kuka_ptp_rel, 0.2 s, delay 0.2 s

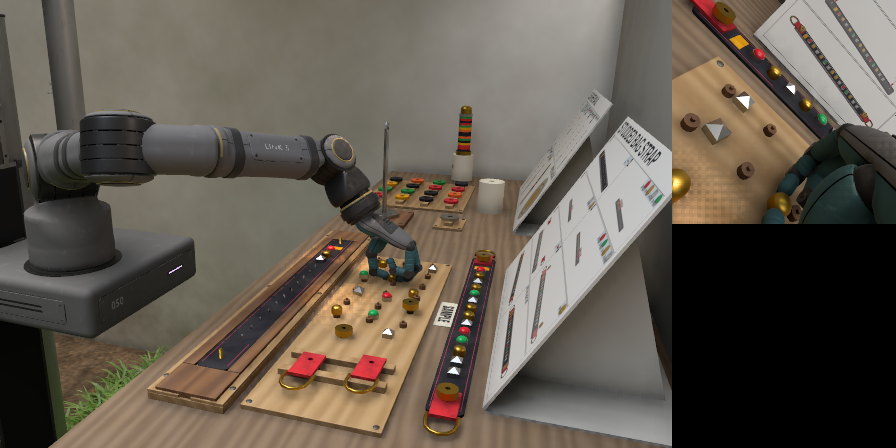R joints 39 75 83 99 -112 66 73, 574 119 785, 0 0 -100, 100 -7 0, 6, tips 14 25 91, 15 50 92, 5 36 63. Torso joints 432. Base. Camera 778 -741 1140, -32 91 -28, 94 33 1

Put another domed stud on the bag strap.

PTP_REL {A1 5.13, A2 -0.70, A3 2.67, A4 8.33, A5 -0.22, A6 1.42, A7 2.24}
GRIP(0.0)
SET_index({index_x 0.5, index_y -1.1, index_z -0.4})
SET_middle({middle_x 0.1, middle_y 0.1, middle_z -1.8})
